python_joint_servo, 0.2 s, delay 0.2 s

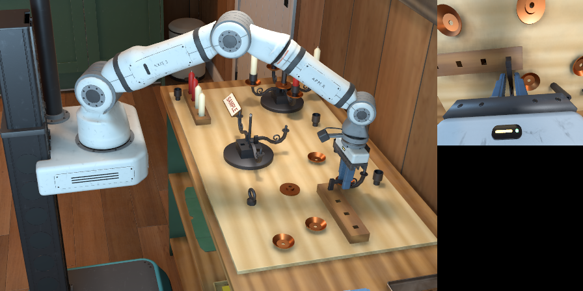R joints 25 57 65 -1 62 156, 672 -289 58, -7 1 -100, 0 100 1, 19. Torso joints 489. Base. Camera -6 -1535 998, 22 83 -52, 97 -24 3
arm.servo_j([0.434, 0.996, 1.132, -0.024, 1.077, 2.722])
arm.gripper.move(0.019)
torso.move(0.489)
base.move(0.000, 0.000, 0.000)

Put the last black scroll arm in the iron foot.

arm.servo_j([0.434, 0.996, 1.132, -0.024, 1.076, 2.722])
arm.gripper.move(0.000)
